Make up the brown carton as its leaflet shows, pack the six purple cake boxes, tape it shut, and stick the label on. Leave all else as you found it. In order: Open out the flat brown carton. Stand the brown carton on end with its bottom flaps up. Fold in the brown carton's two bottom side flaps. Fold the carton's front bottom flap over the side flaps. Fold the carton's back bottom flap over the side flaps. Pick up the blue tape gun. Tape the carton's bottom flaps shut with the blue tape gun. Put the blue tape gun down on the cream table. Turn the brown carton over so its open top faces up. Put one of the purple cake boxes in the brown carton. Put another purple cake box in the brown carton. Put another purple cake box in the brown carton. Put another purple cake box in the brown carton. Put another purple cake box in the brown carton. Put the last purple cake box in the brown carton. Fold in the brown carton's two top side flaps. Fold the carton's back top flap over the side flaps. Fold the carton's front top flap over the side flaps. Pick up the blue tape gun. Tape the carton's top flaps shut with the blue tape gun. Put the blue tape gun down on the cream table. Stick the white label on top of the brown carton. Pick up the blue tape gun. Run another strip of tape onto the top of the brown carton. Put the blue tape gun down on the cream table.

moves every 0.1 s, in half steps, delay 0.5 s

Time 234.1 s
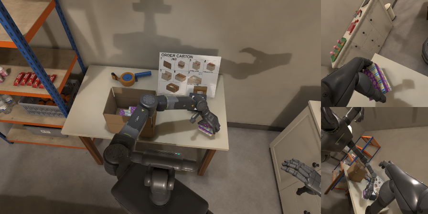C555 R628717314443571542443429542096t515464606i521630607m504631608r488631605l470624585e620712232 L570782413498598518419488557094t515508624i521398625m504400625r487399621l472404606e481713403

L491396497543570505500t499482503
L484402501542570507500r500503501
L468412505540568510500e475444498
L445430511538570512500m500505501e452452502
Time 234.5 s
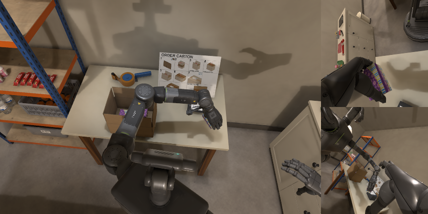C555 R628717314443571542443429542096t515464606i521630607m504631608r488631605l470624585e620712232 L570760413516586548452465581094t515509624i521398625m504400625r488400622l472404606e478697406

L418450517538570512500
L397470525536570512500
L379486530533566515500t500481503i499510502r501502500
L374496533531564517500t500480503i499511502
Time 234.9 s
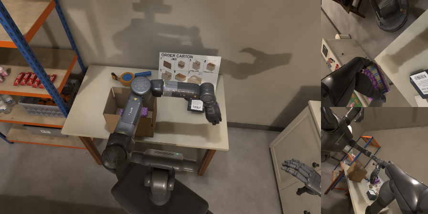C555 R628717314443571542443429542096t515464606i521630607m504631608r488631605l470624585e620712232 L568736413544569558502435576094t515508624i521398625m504400625r488399622l472404606e474682406

L378500532529562518500m500506500
L378500532528562520500r500504501e381508479
L376498532526562522500t500481503
L376498532526564522500t500482503i500509502
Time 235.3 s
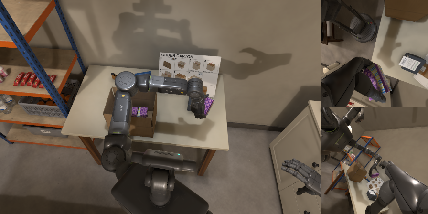C555 R628717314443571542443429542096t515464606i521630607m504631608r488631605l470624585e620712232 L548729418565560547541420545094t515508624i521398625m504400626r488399622l472404606e453678407

L376498532526564524500
L378498532525562526500t500484503i500508502m500505500r500502500
L380496532521562527500
L383496531519562529500t500484503
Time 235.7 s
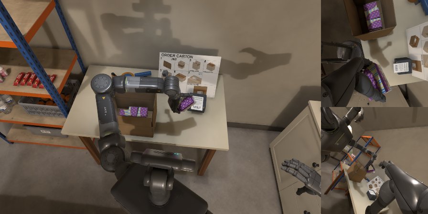C555 R628717314443571542443429542096t515464606i521630607m504631608r488631605l470624585e620712232 L527729423574561529561421509093t515507624i520399625m504400626r488399622l472404606e435679405

L384496533521562531500t500483503r500503501
L383496531519562531500
L385496529517562532500
L385496529518562534500
